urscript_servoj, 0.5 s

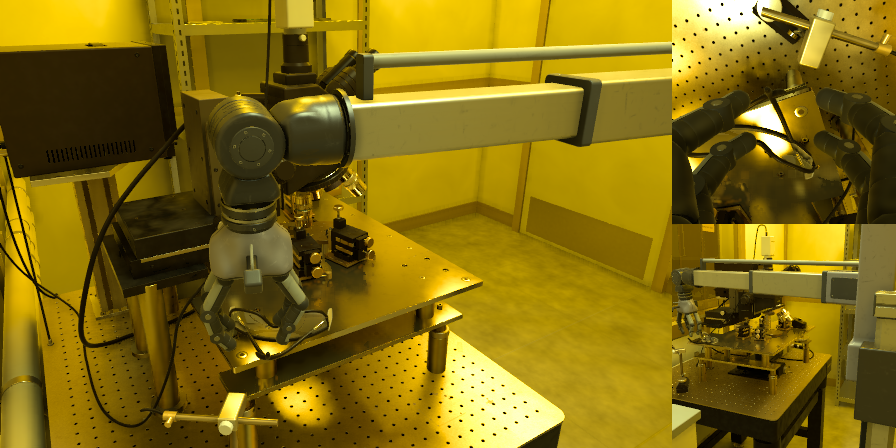R joints -79 263 276 -6 -89 8, 275 997 1046, 11 -1 -99, 32 95 3, 47, tips 18 -32 146, 18 31 147, -18 31 147, -18 -31 147. Torso joints 960. Camera -242 1179 1406, 80 -46 -38, -51 -86 -1
servoj([-1.3748, 0.263, 0.276, -0.1075, -1.5582, 0.1347])
rq_move(160)
set_thumb([0.018, -0.032, 0.146])
set_index([0.018, 0.031, 0.147])
set_middle([-0.018, 0.031, 0.147])
set_ring([-0.018, -0.031, 0.147])
set_torso([0.960])

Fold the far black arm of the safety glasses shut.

servoj([-1.3805, 0.249, 0.262, -0.2738, -1.4539, -0.3403])
rq_move(153)
set_thumb([0.018, -0.033, 0.146])
set_index([0.018, 0.033, 0.147])
set_middle([-0.018, 0.034, 0.147])
set_ring([-0.018, -0.033, 0.147])
